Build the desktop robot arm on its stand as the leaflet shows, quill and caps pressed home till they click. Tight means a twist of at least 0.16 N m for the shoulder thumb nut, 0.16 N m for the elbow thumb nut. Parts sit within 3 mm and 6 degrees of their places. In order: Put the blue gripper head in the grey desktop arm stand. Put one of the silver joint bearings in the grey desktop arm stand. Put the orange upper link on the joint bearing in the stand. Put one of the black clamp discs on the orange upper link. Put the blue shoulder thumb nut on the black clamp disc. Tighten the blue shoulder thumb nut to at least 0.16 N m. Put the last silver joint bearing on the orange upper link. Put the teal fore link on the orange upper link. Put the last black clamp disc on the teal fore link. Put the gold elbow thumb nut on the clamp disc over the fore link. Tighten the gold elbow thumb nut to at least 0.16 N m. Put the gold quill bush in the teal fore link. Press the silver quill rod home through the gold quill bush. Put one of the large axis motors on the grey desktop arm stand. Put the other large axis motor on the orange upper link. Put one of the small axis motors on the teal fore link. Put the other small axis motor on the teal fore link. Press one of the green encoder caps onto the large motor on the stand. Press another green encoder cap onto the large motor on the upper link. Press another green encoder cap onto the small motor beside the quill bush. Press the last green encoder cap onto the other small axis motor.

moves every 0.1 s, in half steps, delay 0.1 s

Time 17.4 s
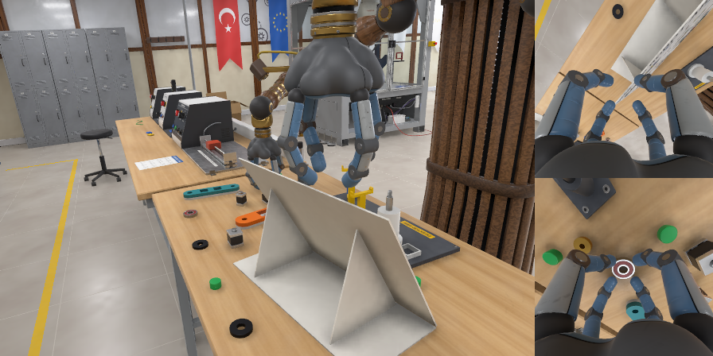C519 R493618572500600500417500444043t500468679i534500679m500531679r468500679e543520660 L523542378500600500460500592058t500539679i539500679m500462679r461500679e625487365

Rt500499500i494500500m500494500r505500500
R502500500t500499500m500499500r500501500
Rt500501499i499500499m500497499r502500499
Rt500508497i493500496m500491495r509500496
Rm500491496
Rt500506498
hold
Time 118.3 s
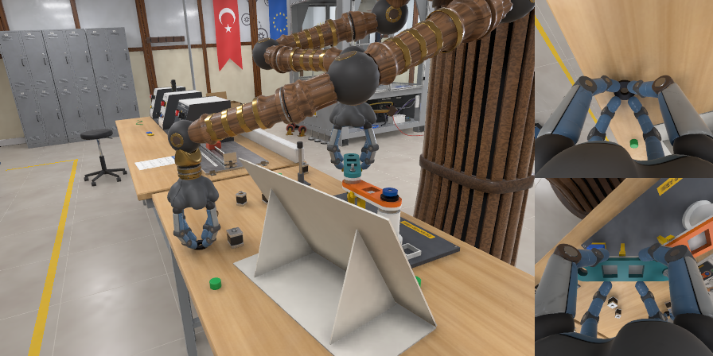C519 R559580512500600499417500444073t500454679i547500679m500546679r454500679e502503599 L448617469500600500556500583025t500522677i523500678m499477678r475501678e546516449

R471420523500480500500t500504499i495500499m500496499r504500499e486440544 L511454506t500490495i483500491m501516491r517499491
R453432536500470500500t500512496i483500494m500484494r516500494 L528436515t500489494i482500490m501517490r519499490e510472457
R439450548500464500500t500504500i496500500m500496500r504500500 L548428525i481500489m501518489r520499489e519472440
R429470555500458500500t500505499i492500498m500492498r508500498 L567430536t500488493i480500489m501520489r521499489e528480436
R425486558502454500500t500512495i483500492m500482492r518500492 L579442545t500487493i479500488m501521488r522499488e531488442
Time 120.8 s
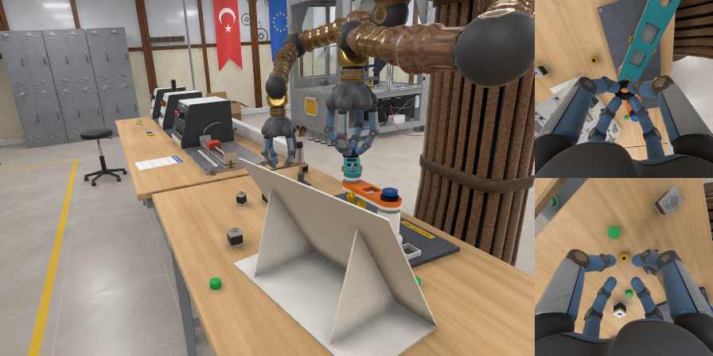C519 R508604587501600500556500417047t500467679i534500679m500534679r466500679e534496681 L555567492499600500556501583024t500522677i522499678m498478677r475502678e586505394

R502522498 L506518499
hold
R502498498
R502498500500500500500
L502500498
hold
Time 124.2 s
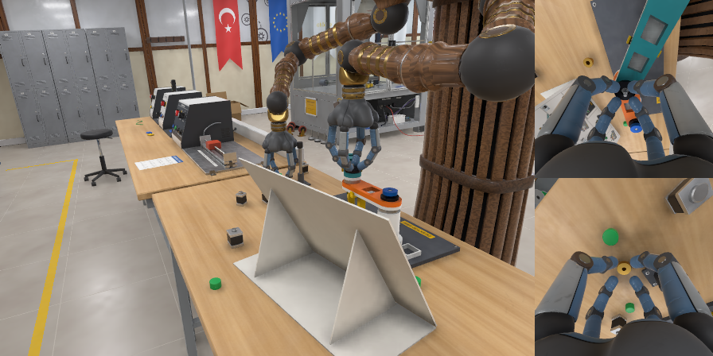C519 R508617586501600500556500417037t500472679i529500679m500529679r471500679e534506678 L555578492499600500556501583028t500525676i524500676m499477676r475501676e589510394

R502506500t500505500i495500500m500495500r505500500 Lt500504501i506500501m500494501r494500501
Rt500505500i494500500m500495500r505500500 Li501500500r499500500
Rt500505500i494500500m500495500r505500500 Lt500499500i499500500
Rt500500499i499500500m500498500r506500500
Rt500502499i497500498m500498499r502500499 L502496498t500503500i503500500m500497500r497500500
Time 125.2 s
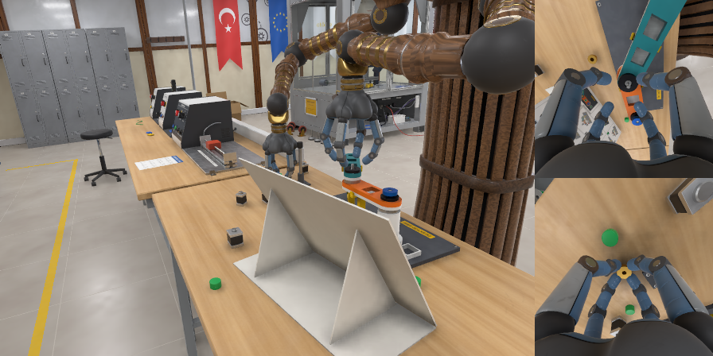C519 R508616586501600500556500417022t500480679i521500679m500522679r479500679e534505678 L552570489499600499555501584068t500544678i544500679m500456678r456500679e589506393

R483430444500480500500m501491496 L437458430500494500500e522458478
R477438425500472500500t500507496i489499494m501490495r510500495 L434460427500492500500e520464481
R475450410500466500500t500506497i491499495m501491496r508500496 L432460427500492500500
R476460406500464500500e436478412 L433462429500492500500
R480466405500462500500t500507497i490499495m501490495r510500495e441474410 L433462429500494502500
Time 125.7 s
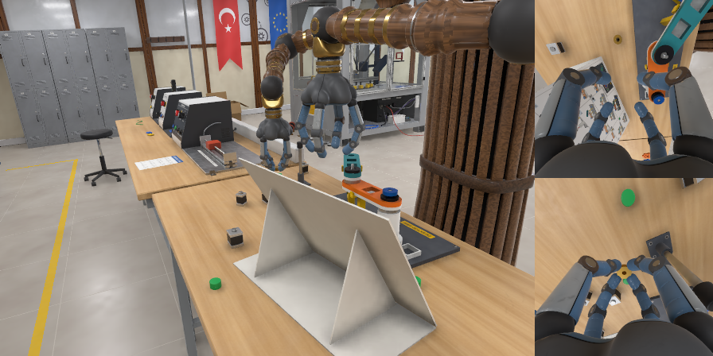C519 R503600570500600500573500431022t500480679i521500679m500522679r479500679e522496667 L534558471500600499549500587070t500545679i545500679m500455678r455500679e595496387

R492466405500458502500t500508496i488499494m501489494 L435460430500494502500
R508464408500456502500i487500494m501488494r512500494 L435458430500492500500
R526462413498454500500 L435460430500492500500e487468502
R537462419498454500500 L433462431498492502500
R548462425500454502500 L433460431498492502500
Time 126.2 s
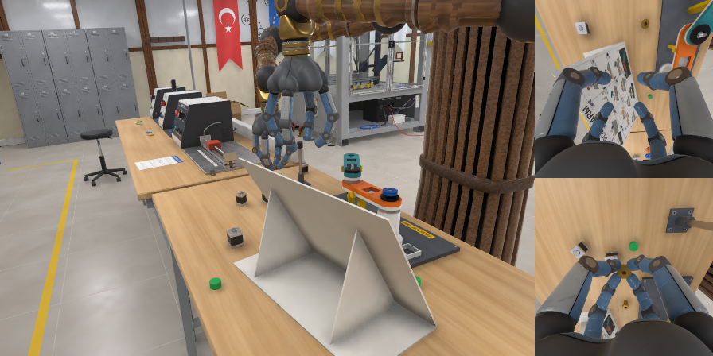C519 R502591544500600500594500466022t500480679i521500679m500521679r479500679e508490644 L515548452501600501543499590070t500545679i545500679m500455678r455500679e595488386

R555462429498454502500e477478423 L435462434500494502500
R564464434498454500500e481476425 L441470441499494504500
R568464439500454500500 L452482449497494504500
R573462442500454500500 L469498468498496502500
R575464444498456498500 L486510487
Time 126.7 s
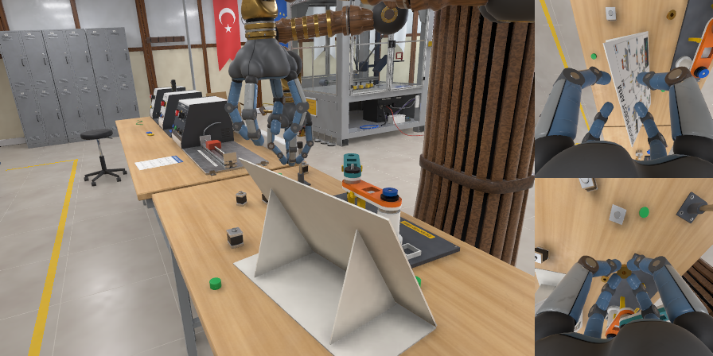C519 R516581524499600500600501510022t500480679i521500679m500521679r479500679e502484624 L497540434500600501538499593070t500545679i545500679m500455678r455500679e590482388

R575464444498456498500 L496510497
R575464444500454500500e494480422 L502504502498500502500
R575464444500454500500e499480413
R575464444500456500500e503484417 L502498502e493496503
R577470445498456498500e507490416
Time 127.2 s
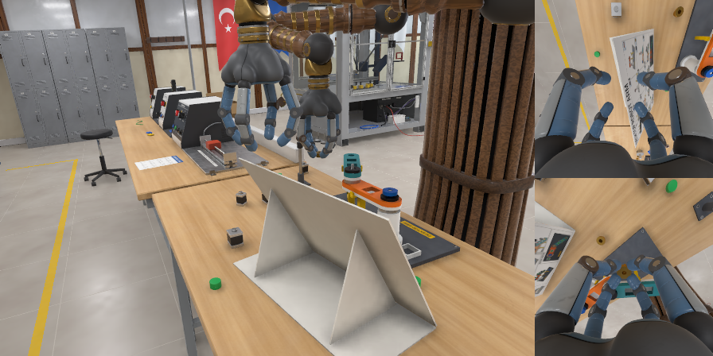C519 R536571507499600500586500551022t500480679i521500679m500521679r479500679e500479602 L495541432500600500537500593070t500545679i545500679m500455678r455500679e589483389

R574478448498456498500e508496418
R561492456500462500500
R549512466500472500500
R530524481498484500500
R513528494498494500500i489499494m501490495r509500495
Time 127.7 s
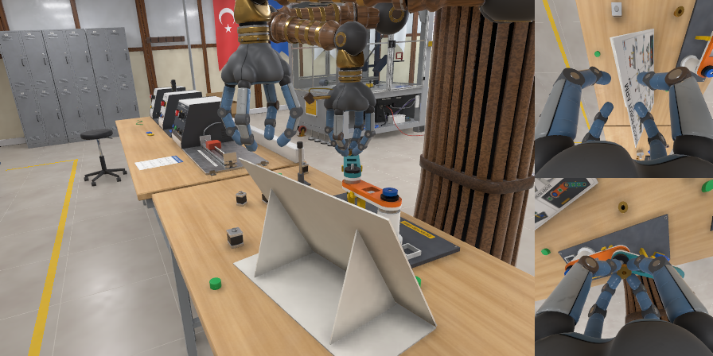C519 R554568493500600501561500579022t500480679i521500679m500521679r479500679e502478580 L495542432500600500537500593070t500545679i545500679m500455678r455500679e589482389

R504518501498498500500t500507496i490499495m501492496r508500496
Rt500506497i491499496
hold
hold
hold
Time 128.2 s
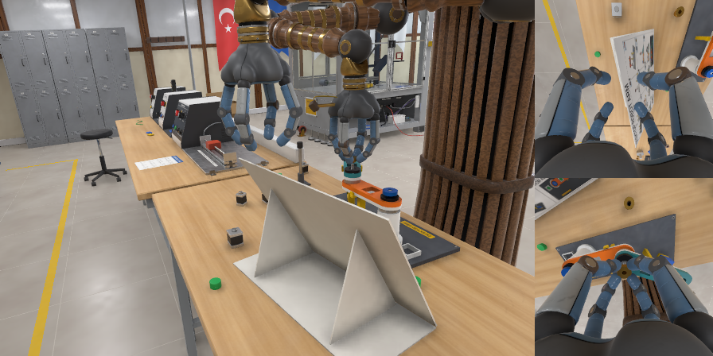C519 R555572492500600500559500581022t500480679i521500679m500522679r479500679e502481578 L495541432500600500537500593070t500545679i545500679m500455678r455500679e589482389

hold
R501500506 L501496506
R501500508
hold
hold
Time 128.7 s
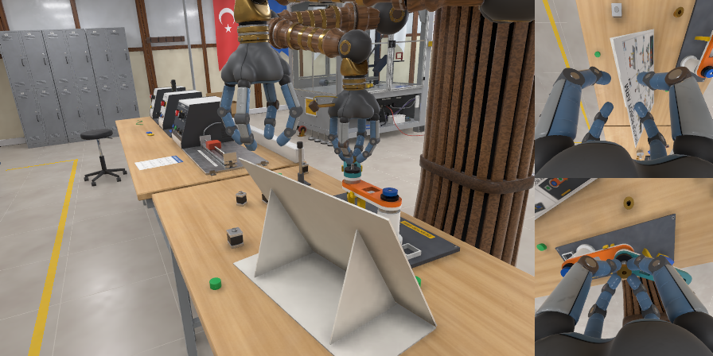C519 R555572492500600500559500581022t500480679i522500679m500522679r479500679e502481579 L495541432500600500537500593070t500545679i545500679m500455678r455500679e589482389

hold
hold
R502500500502500500500
R502504500 L501498504
R502508500
R502510502i490500495m500492497
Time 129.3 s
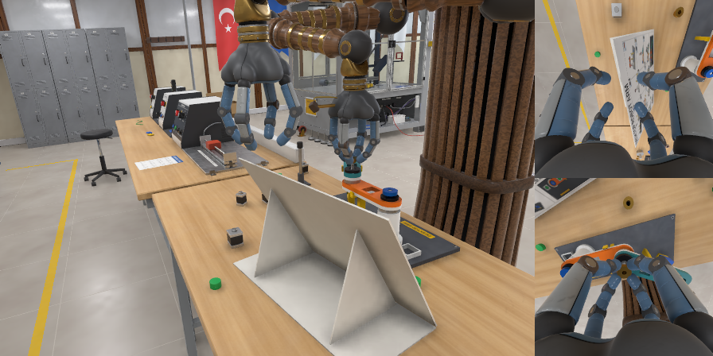C519 R556572492500600501559500581022t500480679i522500679m500522679r479500679e502481578 L495541432500600500537500593070t500545679i545500679m500455678r455500679e589482389

R502510502
R502508502
R502508502
R502506502
R502502502
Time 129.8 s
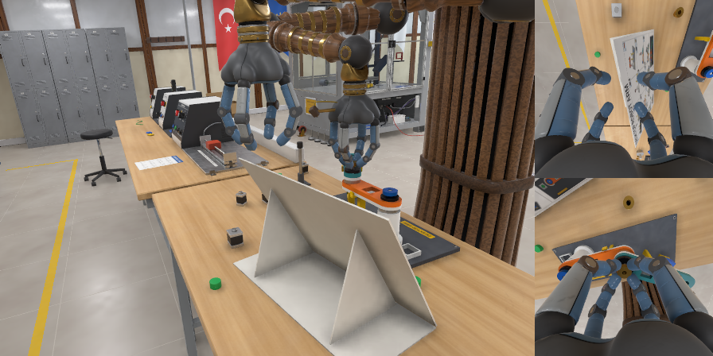C519 R556575492500600501559500581022t500480679i521500679m500522679r479500679e502483578 L495541432500600500537500593070t500545679i545500679m500455678r455500679e589482389

Rt500507497i489500495m500490495
Rt500508496i488500494m500489494r510499495
Rt500509495i487500493m500488493r511499494
R502500502500518500500m500488494e500500500
R502500502500544500500
R502500502500568500500
R502500502500584500500e499518508
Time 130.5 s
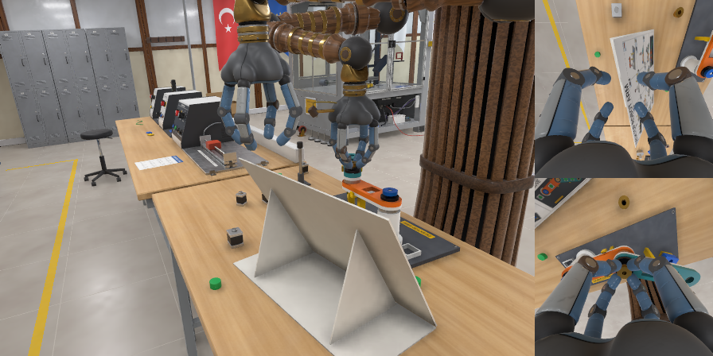C519 R555576492500600501571500571021t500480678i521500679m500522679r480500678e502484578 L495541432500600500537500593070t500545679i545500679m500455678r455500679e589482389

R500500502500592502500
R502500502500594502500
R502500502500594500500e501524506
R502500502500592500500
R502500502500592500500
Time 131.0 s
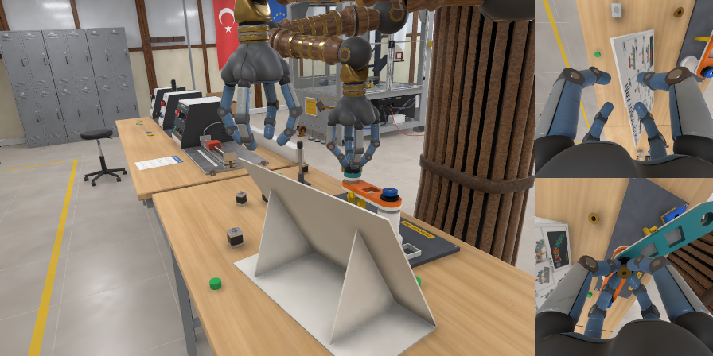C519 R555576492500600501600500492021t500480678i521500679m500522679r480500678e503489579 L495541432500600500537500593070t500545679i545500679m500455678r455500679e589482389

R501500504500594500500e503528509
R502500502500594500500
R502500502500592500500e503524507
R501500504500592502500
R502500502500594502500
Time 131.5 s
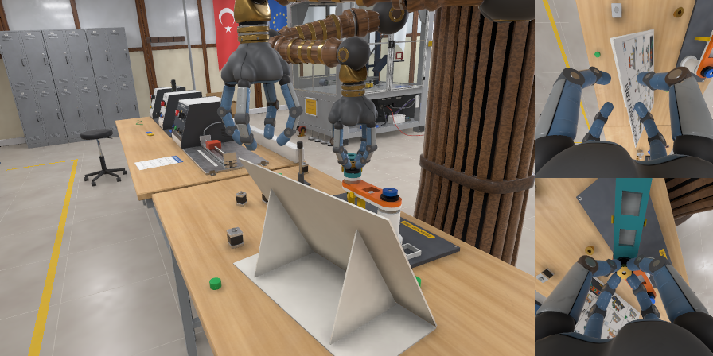C519 R555576492501600501557500418021t500480679i521500679m500521679r480500678e503496581 L495541432500600500537500593070t500545679i545500679m500455678r455500679e589482389

R502500502500594500500e505530507
R502500502498592500500
R502500502500592500500e505530509
R502500502500594500500
R502500502500594500500
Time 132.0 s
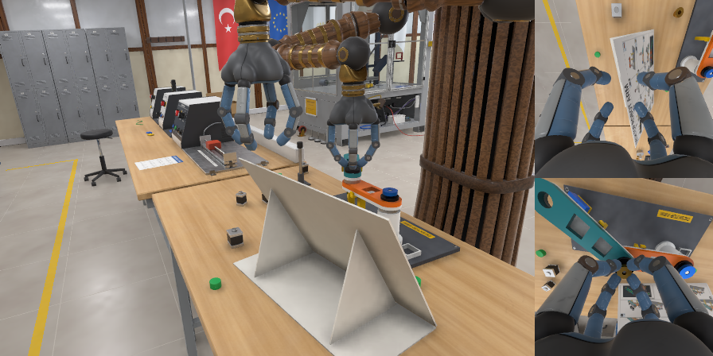C519 R556576492501600500471500404021t500480679i521500679m500521679r480500678e504504583 L495541432500600500537500593070t500545679i545500679m500455678r455500679e589482389

R502500502500594500500e509534506
R502500502500596502500
R502500502500598502500e511536504
R502500502500598500500
R502500502500596500500e514538502
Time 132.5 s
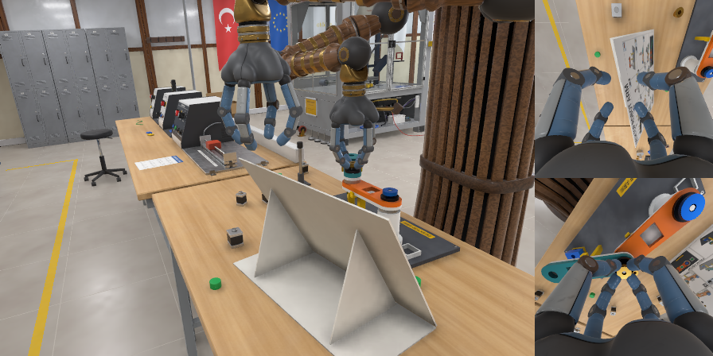C519 R556576492500600499406500465021t500480679i521500679m500521679r479500678e507514584 L495541432500600500537500593070t500545679i545500679m500455678r455500679e589482389

R502500502500596500500
R502500502500594502500e516540501
R502500502500582502500
R502500502500564500500e512524500
R502500502500536500500
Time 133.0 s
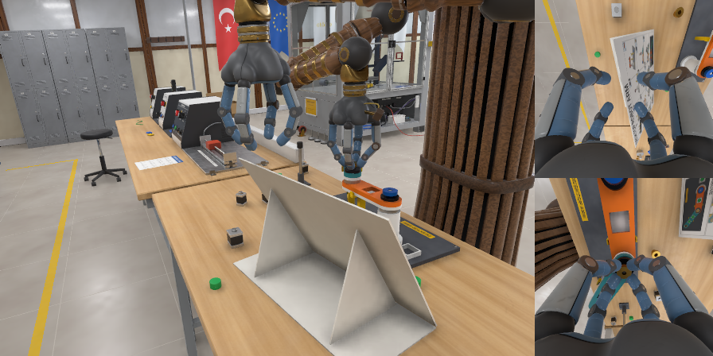C519 R556576492500600499414500550022t500480679i521500679m500521679r479500678e512525585 L495541432500600500537500593070t500545679i545500679m500455678r455500679e589482389

hold
Rt501507496i489499495m501490495r509500496
Rt501507497i490499496m501491496r507500497
R502500502500500500500t500505498i493500497m500494497r505500498
Rt500502499i498500499m500498499r502500499
R502500502502496500500t500500499i500500499m500501500r500500499
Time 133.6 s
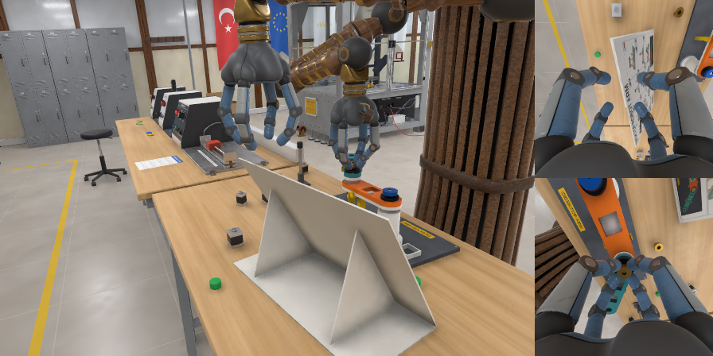C519 R556576492500600499423500564022t500480679i521500679m500522679r479500679e513527584 L495541432500600500537500593070t500545679i545500679m500455678r455500679e589482389

R500498502502474500500t500499500i501500500m500501500r499500500
R500496502500450500500t500498500i502500500m500502500r498500500e482462501
R500496502500428500500t500498500i502500500m500502500r498500500e475446502
R501496504500412498500t500498499i502500499r498501499
R502498502500404498500e484460499
